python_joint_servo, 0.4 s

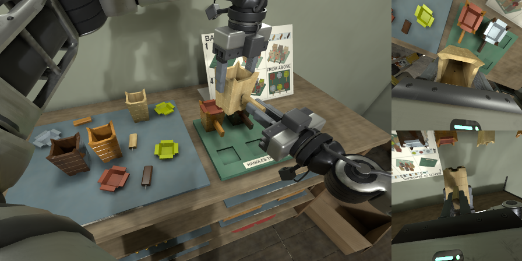R joints 75 38 -99 118 -38 -27 -75, 460 60 1093, 55 83 -1, -83 55 -11, 13. L joints 107 27 -96 79 -76 95 -72, 505 127 1113, 0 1 -100, 83 -56 -1, 71. Torso joints 463. Base. Head 26 45. Camera 113 36 1339, 63 32 -71, 45 -90 0
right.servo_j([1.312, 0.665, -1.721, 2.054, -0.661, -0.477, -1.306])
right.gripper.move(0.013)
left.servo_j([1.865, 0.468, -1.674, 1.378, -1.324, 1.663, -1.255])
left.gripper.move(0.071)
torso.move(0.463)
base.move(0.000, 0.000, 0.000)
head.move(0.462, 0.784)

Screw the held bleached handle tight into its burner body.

right.servo_j([1.064, 0.664, -1.440, 2.054, -0.369, -0.372, -0.777])
right.gripper.move(0.000)
left.servo_j([1.865, 0.470, -1.672, 1.382, -1.323, 1.659, -1.251])
left.gripper.move(0.061)
